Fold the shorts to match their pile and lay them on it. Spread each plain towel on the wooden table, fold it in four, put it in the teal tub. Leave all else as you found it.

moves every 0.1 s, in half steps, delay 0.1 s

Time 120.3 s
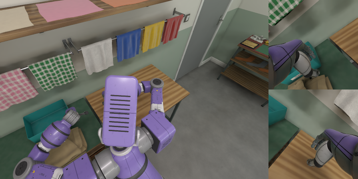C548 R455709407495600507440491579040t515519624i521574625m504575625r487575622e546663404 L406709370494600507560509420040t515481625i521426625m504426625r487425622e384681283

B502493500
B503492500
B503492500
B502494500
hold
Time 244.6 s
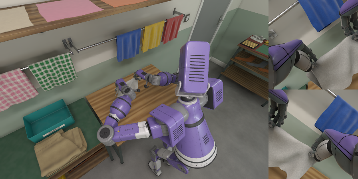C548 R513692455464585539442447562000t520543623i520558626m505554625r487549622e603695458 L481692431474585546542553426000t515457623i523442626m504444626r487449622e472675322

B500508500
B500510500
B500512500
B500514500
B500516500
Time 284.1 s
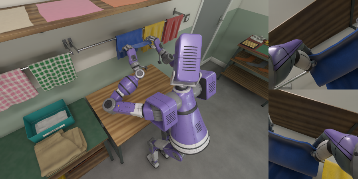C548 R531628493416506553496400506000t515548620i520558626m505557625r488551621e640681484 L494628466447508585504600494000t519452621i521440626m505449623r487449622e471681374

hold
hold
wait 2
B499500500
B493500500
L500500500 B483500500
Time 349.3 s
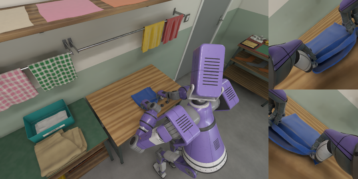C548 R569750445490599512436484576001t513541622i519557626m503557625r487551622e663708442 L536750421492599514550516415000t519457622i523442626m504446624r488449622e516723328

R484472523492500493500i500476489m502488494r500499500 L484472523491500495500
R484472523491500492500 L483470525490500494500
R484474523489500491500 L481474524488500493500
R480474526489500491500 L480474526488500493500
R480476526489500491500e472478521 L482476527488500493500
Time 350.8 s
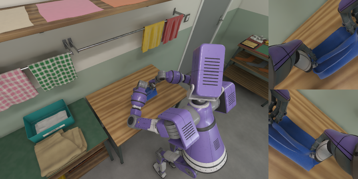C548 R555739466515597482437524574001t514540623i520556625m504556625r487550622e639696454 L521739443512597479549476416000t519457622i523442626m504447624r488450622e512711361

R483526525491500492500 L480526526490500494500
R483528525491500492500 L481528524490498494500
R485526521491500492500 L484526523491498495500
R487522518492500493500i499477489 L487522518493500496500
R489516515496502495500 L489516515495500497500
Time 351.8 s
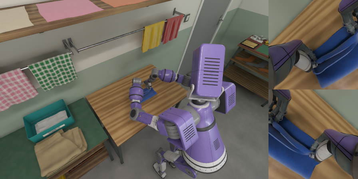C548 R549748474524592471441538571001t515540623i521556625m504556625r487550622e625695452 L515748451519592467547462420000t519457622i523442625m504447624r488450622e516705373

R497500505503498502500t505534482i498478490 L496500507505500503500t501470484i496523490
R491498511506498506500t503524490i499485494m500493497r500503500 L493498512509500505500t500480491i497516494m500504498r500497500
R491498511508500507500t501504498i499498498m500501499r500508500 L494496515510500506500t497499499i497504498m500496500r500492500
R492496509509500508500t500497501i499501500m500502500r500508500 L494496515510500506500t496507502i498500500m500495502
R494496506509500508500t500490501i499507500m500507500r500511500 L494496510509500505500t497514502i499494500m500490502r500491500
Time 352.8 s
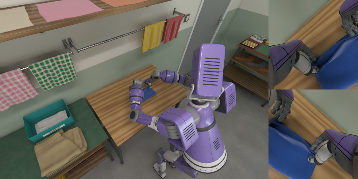C548 R546746477514598484437522574021t515528624i521565625m504564625r487564622e629697452 L512746456511598481549479416020t515471624i521436626m504436626r488436621e515707370

R499492502508500507500t500493500i500507500m500507500r500508500 L498492503509500505500t500507500i500493500m500493500r500492500
R499492502508500507500t500498500i500502500m500502500r500502500e516496505 L498490503510500506500t500502500i500499500m500499500r500499500
R499488502508500507500t500494500i500505500m500505500r500505500 L497486501510500506500t500506500i500494500m500494500r500494500
R497480505509500508500t500498500i500502500m500502500r500502500 L499480502510500506500t500502500i500499500m500499500r500499500
R496474507509500508500t500495500i500505500m500505500r500504500 L499476502509500505500t500505500i500495500m500495500r500495500
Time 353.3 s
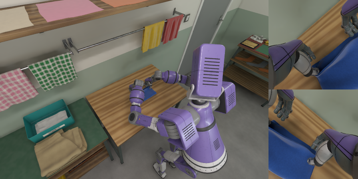C548 R546743477508599491436512576035t515522624i521572625m504572625r487572622e633697453 L511743457505599491550489414034t515477624i521429625m504429625r488428622e514708367

R496474507508500507500m500503500r500503500 L500476500509500505500
R496484502504500505500 L500486500i500497500
hold
R500500500
hold
hold
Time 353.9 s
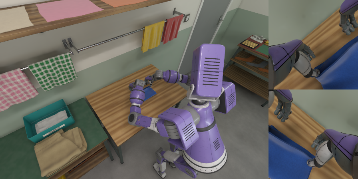C548 R545739479503600496435505576042t515518624i521576625m504575625r487576622e635696453 L511739457502600495551495414041t515481624i521425626m504425625r488424622e513709366

Ri500499500 L500498500
R500496500502500501500 L498490503503500502500
R501490498504500505500t500501500m500499500r500499500 L495480509507500504500i500501500r500501500
R502486497508500507500 L491470511509500505500
R503484495511500509500t500502500i500499500m500498500r500498500 L494464510512500507500t500498500m500501500r500503500e488490497
R511482485515500513500t501505500i500498500 L506466494517500510500t500499500i500501500r500501500
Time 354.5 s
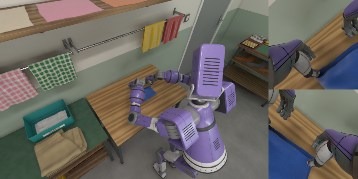C548 R545737478500600501435499576040t515519624i521575625m504574625r487575622e636696454 L510734460499600501551501414041t515481624i521426626m504425625r488425622e512708366

R521484473520500516500t500502500m500498500r500498500 L518474473522500513500t500498500i500502500m500502500r500501500
R530488460522500517500t500504500i500498500 L530482457524500514500t501495499i500503499r500505500
R534494453521500519500t501510498i500495499m500496499 L537490448524500514500t500498500i500501500m500502500r500501500
R532500456519500518500t500499500i500499500m500499500r500499500 L537502448522500513500t500495499i500503499
R526506464517500514500t500497500r500499500e542516483 L533514455521500512500t500501500i500499500r500499500
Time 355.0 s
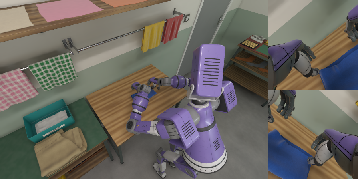C548 R551733470483597520437474574028t516528624i521570625m504571625r487573622e649701451 L516728451487597522549526417034t515477624i521428625m504428625r488429622e510713354

R524514467515500513500i500501501e539516481 L531526458519500511500t500501500i500500501m500501500
R522518471515500513500i500501500r500499500e536520477 L529532459517500510500i500500501m500501500r500501500
R521520473515500513500t500504500i500498500m500499500e532522477 L527536462516500509500t500496500i500502500m500501500
R519516476515500511500t500501500i500499500r500499500 L524532467516500509500t500500501i500501500
R515514481511500509500t500504500i500497500m500498500 L520526474511500509500
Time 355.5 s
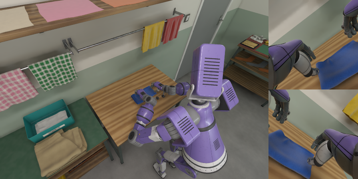C548 R557737462471589534442455568031t515525624i521571625m504571625r487571622e659706445 L523735440478589539546545423031t515475624i521430625m504429625r488429622e514721337

R510508487508500507500t500498500i501500500m500499500 L514516483509500505500t500502500
R506506494m500501500 L508510491
Ri500501500m500501500 L502504497
hold
hold
hold
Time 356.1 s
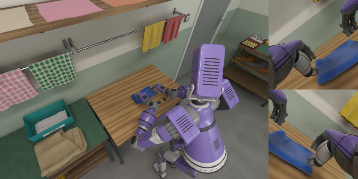C548 R559738460468587538444450566032t515523624i521570625m504571625r487571622e663708442 L526738437475587543544550426033t515477624i521430626m504429625r488429622e517724330

R499506502 L500506500
R497514501502500501500 L499516502501502503500
R498524499503500502500 L499524502502502504500
R499532502503500502500 L501530503503500502500
R499538502502500504500 L502536501503500502500e509504492
R499538502504500505500 L501540503505500503500e509504489
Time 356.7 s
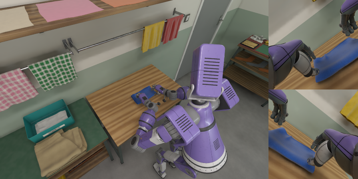C548 R558743460467586540444448565032t515523624i521570625m504571625r487571622e663710440 L526743438474586545543552426033t515477624i521430626m504429625r488429622e519725329

R499536502 L499536502
R499534502503500502500 L502534501503500502500
R499526502503500502500 L501526503
R497518501 L501518503502500501500
R500510500 L500510500
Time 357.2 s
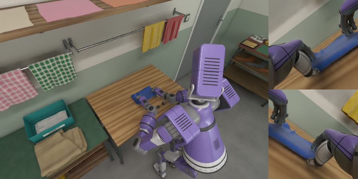C548 R558752461464583542446445563032t515523624i521570625m504571625r487571622e663714436 L526752438472583548541555428033t515477624i521430626m504429625r488429622e521727327

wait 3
Rt499499501
Rt499501501i500498500m500498500r500498500 Lt500499501i500502500m500502500r500502500
R499502502502500501500t500505499i500497499r500494500 L499502502t500496499i500504499r500507500
R498504503t501515496i500491498m500495499r500494500 L498502503t501488497i500509498m500504499
R496504502t502524493i500487497m500493498r500495500 L497502505t502479494i499513497m500507498r500506500
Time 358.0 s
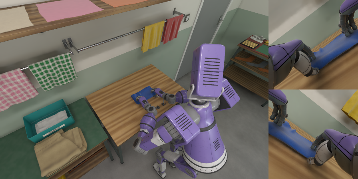C548 R558753461464583543446444563028t515525624i521568625m504569625r487568622e663715436 L526753438472583548541556428028t515474624i521432625m504431625r488432622e522727326

R496502502t503526490i499485496m500491497 Lt502475491i499515495m500508497
R498502503t502522490i499486495m500491497r500497500 L498502503t503473488i499517494m501510497r500503500
R498502503t501515493i500488496r500496500 Lt502479491i500514495r500503500
R498502503499500502500t501512495i500489497m501495499r500496500 L498502503t501482492r500503500
R498502503t501513495i500488497m501495499r500497500 L498504503503500499500t501484493m500506499r500503500
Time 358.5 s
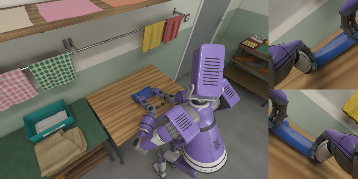C548 R557754462464583543446444563002t517544620i521560623m504561623r487562622e662715436 L525754439472583548541556428003t517458620i520440624m505439623r488439622e522727327

R499504502t501513495m500494499r500497500e497498505 Lt500486494i499513496r500503500
R497504501i499488496r500497500e495498504 L499504502500500500500i499514496r500503500
R498504503m500494498r500497500e496500502 L498504503m500506498
R498504503t500510497i499489497m501495499e496500500 L498504503t500487495i500513496r500502500
Rt500508497i500491497m501496499 L498504503t500490497i500511497m500505499
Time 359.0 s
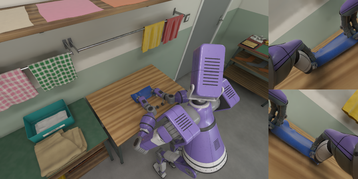C548 R557754462463583543447444563001t517543621i521559624m504559624r487557622e662715436 L525754440472583549541556429003t518458621i521441625m504440624r488443622e522728327

Rt500506498i500492498r500498499 Lt499493498i500509497m500504499
Rt499503499i500493498m500497499 Lt499495499i499508498m500503499r500501500
Rt499500501i500495499 Lt498498499i499506498r500502500
Rt499501500 Lt498497499
R499504502t500512495i499489496m500495498r500498500 L500504500t500487495i500512496m500505498
Rt502523489i499483493m500491497 Lt501476489i499518493m500509496
R499506502t503528485i499479491m500489496 L500506500498498499500t502471485i499521491m501511496
Rt503528484m501489495 Lt502471484i499522490m501511495
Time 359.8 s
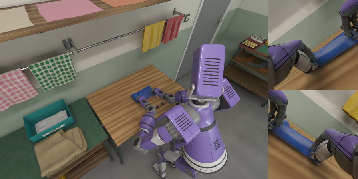C548 R557754462463583543447444563001t517542622i521559625m504558625r487555622e662714436 L525754440472583549541556429003t517459622i521442625m504441625r488446622e523728328

Rt503529484i498478490r500498500 L500506500498500499500t503471484i499523490r500501500
Rm501489495 Lt502470484m500511495r500502500
Ri497477490
R499504502m500488495r501498500 Lt501470483i496524489m501512495
Lt501470483r500502499
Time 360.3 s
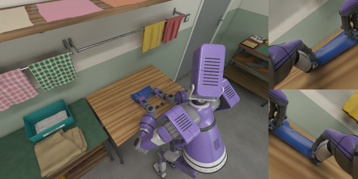C548 R557754462463583543447444563000t516544621i520559625m504558625r487554622e662715436 L525754440472583548542556429001t519458622i524441626m504442625r488447622e523728328

Rt503529484i497476490
Rr500498499
Rt503530483i496476489m502488494
Rm502487494
Rm501487494
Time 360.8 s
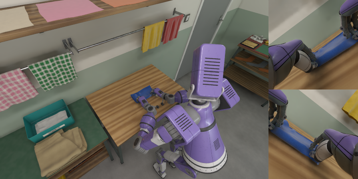C548 R557754462463582543447443563000t517544622i524559626m504558625r488552622e662715436 L525754440472583548542556429001t519458622i522441626m505443625r487448622e523728328

Lt502469483
R499504502 L499504502
R498496503499500497500i497475489 L498496503498500499500i497525489
R497486505498500496500 L497486505497500498500
R496474507496500495500 L496474507495500497500m500512494
R495462509496502495500r500499500 L493464508495500497500r500501500
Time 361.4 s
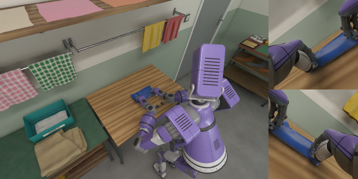C548 R556753463464583542446445563000t516543622i523559626m504557626r488552622e661714437 L525753441472584547542555428001t519458622i523441626m505443625r488448621e522727329

R493456508494502494500 L493456508495500497500e476484521
R493450508494500494500 L493450508493500496500
R493450508495498497500e492474526 L495450509493500496500
R496450507495500497500t504531483 L496450507495500497500i496525489
R496452507 L497452505497500498500
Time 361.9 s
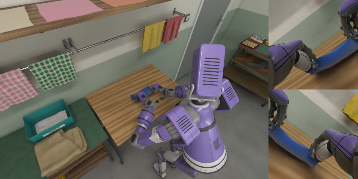C548 R555741465468587538444450566000t516543622i523558626m504557626r488551622e659709443 L523741443475587543544549425001t519458623i523442626m505444625r488449621e517724334

R494450506498500496500 L494450506497500498500t501468482r500501500
R494450506m501487494r500499500 L494450506497500498500m500511495
R495450504497500498500 L496450507497500498500t502467482i496525488e483482525
R497450505497500498500 L497450505e484480528
R495452504497500498500i497474488 L497452505497500498500
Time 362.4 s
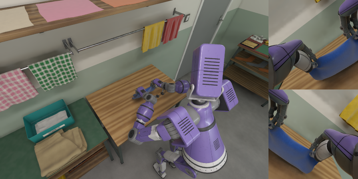C548 R554728466471589536443454568000t517544622i523559626m504557626r488550622e657704447 L522728444477589540545546424000t519459623i523442626m504445625r488450621e513720341

R494454506 L497454505i496526488m501511494
R495460504499500497500e488476516 L497460505497500498500
R498470503i499474488 L498468503t502466481
R498480503498500499500 L498478503i496526488r500501500
R499490502
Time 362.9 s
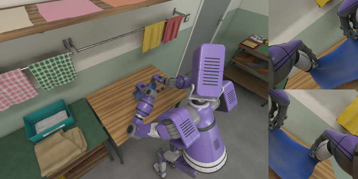C548 R553716468472590534442456568000t515544622i521559626m504557626r488550622e653698451 L521716445478590538546544423000t519459623i523442626m505445625r488450621e511716347

Rt504531482
Rm500486493 L500500500
hold
hold
hold
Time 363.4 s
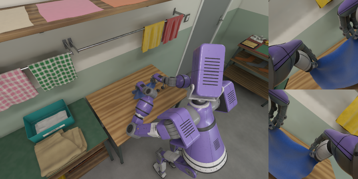C548 R553715468472590533442456569000t516544622i523559626m503557626r488550622e653698452 L521715446478590538546544422000t519459623i522442626m505445625r488451621e511716348

hold
hold
hold
hold
hold
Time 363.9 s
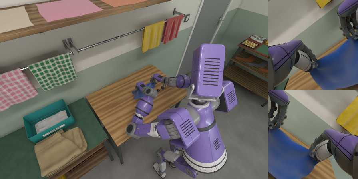C548 R553715468472590533442456569000t516544622i523559626m502556626r488550622e653698452 L521715446478590538546544422000t519459623i522442626m505445625r488451621e511716348

hold
hold
hold
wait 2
R500490500 L498490499
R498480499502500501500 L498480499502500501500
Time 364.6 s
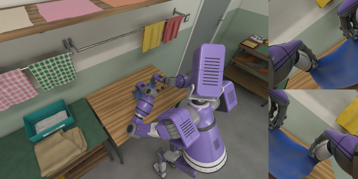C548 R553715468472590533442457569000t516544622i523559626m502556626r488550622e653698452 L521715446478590538546544422000t519458623i522442626m505445625r488451621e511716348

R498470499503500502500 L498468499503500502500
R497460501503500502500 L497460501503500502500
R497452501504500505500 L497452501505500503500
R496450500504500505500 L497450501505500503500
R496448500504500505500 L498448499504500505500e486478520
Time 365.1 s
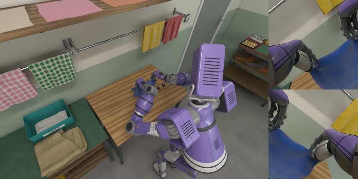C548 R552705468470588536443453567000t516544622i523559626m502556626r488550622e651695453 L521705446476588541545548424000t519458623i522442627m505445625r488451621e509713351

R497448501505500503500 L496446500504500505500
R498450499505498503500e490476513 L496450500505500503500
R498456499504500505500e491478511 L498456499
R497468501502500504500 L498466499503500502500
R497478501 L497476501
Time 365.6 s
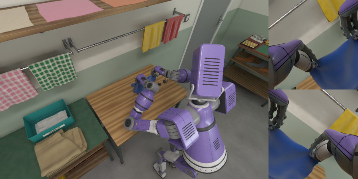C548 R551691468466585540445448565000t516544622i523559626m502556626r488550622e648690456 L520691446474586545543552426000t519458623i522442627m505445625r488451621e507708357

R500488500502500501500 L498488499
hold
R500500500
hold
hold
